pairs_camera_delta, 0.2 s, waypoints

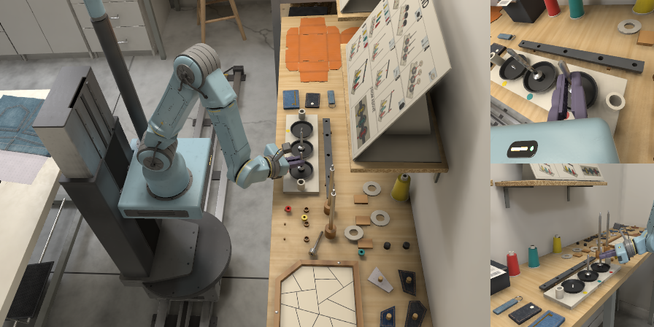R 166 -5 1412, 89 -14 43, 41 68 -61, 7. Base. Camera 1169, -10 -63 -77

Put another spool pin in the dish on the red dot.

position x=+0 y=+2 z=+2 rotation rx=-0.3 ry=-0.3 rz=+0.3 grip=+15 | base forward=+0 left=+0 turn_left=+0.0
